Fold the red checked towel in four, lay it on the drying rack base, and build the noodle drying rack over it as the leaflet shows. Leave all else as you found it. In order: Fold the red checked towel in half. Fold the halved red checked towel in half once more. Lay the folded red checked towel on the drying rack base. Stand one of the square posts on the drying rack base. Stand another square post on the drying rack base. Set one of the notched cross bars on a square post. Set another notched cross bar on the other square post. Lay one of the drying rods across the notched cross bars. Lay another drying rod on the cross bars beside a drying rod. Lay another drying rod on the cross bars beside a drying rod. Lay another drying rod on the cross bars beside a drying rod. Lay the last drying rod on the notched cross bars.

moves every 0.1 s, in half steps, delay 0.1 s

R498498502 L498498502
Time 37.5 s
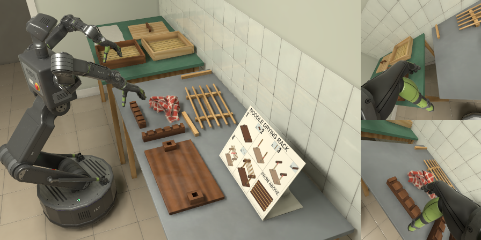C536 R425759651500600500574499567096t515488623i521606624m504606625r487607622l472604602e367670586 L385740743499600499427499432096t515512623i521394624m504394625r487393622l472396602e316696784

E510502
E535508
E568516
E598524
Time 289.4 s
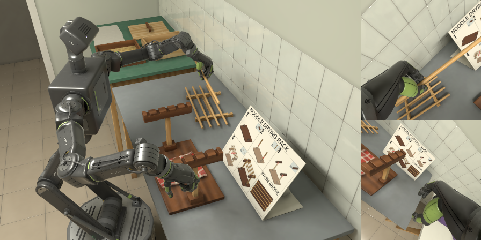C536 R492711440500600499590501543051t515514624i523579625m506579625r490540566l479539559e409695450 L520717629498600495401498489002t515464625i521447626m504447625r488452621l473450609e455703685

L448498410497498506500e532490455
L448498408497498506500e530468457
L448498410497498506500e527450462
Re504504502 L446502410497498506500e525442460
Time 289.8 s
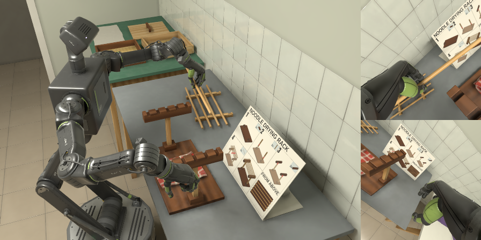C536 R493711440500600499590501543051t515514624i523579625m506579625r490540566l479539559e409695450 L509717608494600493401493488002t515464625i521447626m504447625r488452621l473450609e462700675

L446502410497498506500e522442456
L446504410497498506500e521438444
L446506410497498506500e520448436
L448504410497498506500e520456426
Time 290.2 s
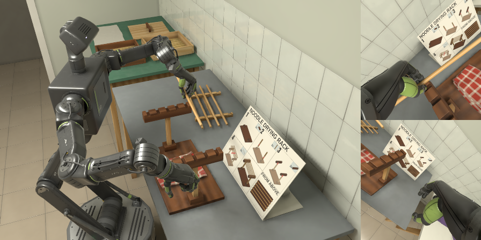C536 R492711440500600499590501543051t515514624i523579625m506579625r490540566l479539559e409696450 L499718591490599492402489486002t515464625i521447626m504447625r488452621l473450609e467687665

L446504410497498506500e517464420
L446504410497498506500e513470421
L446506410497498506500e509470415
L448504410497498506500e504474411
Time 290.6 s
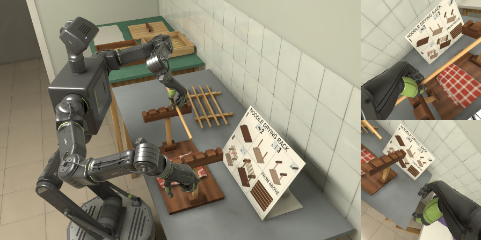C536 R492711440500600499590501543051t515514624i523579625m506579625r490540566l479539559e409696450 L486719568485598489403483485002t515464625i521447626m504447625r488452621l473450609e471678648

L448504410497498506500e496470412
L446506412497498506500e490472411
L446504414496498504500e486480411
L451502422496498504500e481476419
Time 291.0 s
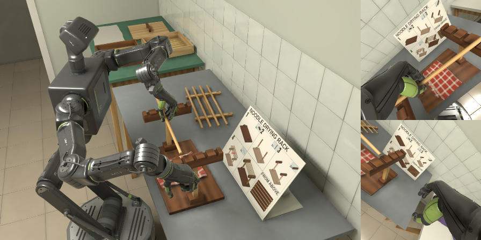C536 R492711440500600499590501543051t515514624i523579625m506579625r490540566l479539559e409696450 L475721548481597487404479483002t515464625i521447626m504447625r488452621l473450609e470672629

L460502435496500504500e480478433
L472502456496500502500t501491498e484488451
L482502474
L491498489498500502500
